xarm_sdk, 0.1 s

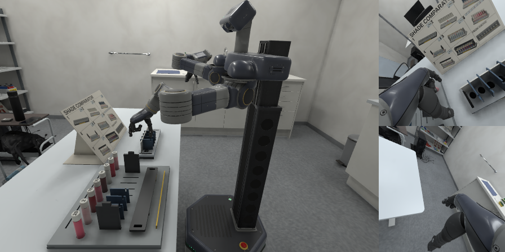R 222 -671 265, 0 0 -100, 77 -64 0, 96, tips 15 -12 123, 21 106 124, 4 106 125, -13 107 122, -28 104 102. L 484 101 147, 0 0 -100, -100 0 0, 52, tips 15 -1 125, 15 -93 126, 6 -44 74, -10 -40 66, -22 -39 60. Base. Camera 288 955 550, -3 -92 -38, -100 2 4
right.set_servo_cartesian([222.0, -671.5, 265.2, 179.9, -0.1, 49.9])
right.set_gripper_position(850)
right.move_thumb(15.0, -12.0, 123.1)
right.move_index(21.1, 105.7, 124.2)
right.move_middle(3.9, 106.3, 125.3)
right.move_ring(-12.5, 106.7, 121.6)
right.move_little(-28.1, 104.4, 102.2)
left.set_servo_cartesian([483.6, 101.1, 146.9, -179.9, 0.2, -89.7])
left.set_gripper_position(460)
left.move_thumb(15.3, -1.0, 124.6)
left.move_index(15.3, -92.5, 125.7)
left.move_middle(6.3, -43.6, 74.0)
left.move_ring(-10.1, -39.9, 66.0)
left.move_little(-21.6, -38.7, 59.9)
base.move(0.0, 0.0, 0.0)

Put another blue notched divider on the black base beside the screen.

right.set_servo_cartesian([222.1, -671.6, 265.1, 179.9, -0.1, 49.9])
right.move_thumb(14.9, -12.0, 123.1)
left.set_servo_cartesian([487.5, 151.5, 148.4, -180.0, 0.3, -89.7])
left.set_gripper_position(459)
left.move_thumb(15.3, -0.4, 124.6)
left.move_index(15.4, -92.7, 125.7)
left.move_middle(6.3, -43.5, 73.3)
left.move_ring(-10.3, -40.2, 65.4)
left.move_little(-21.3, -38.6, 60.0)
base.move(-0.2, 0.1, 0.0)
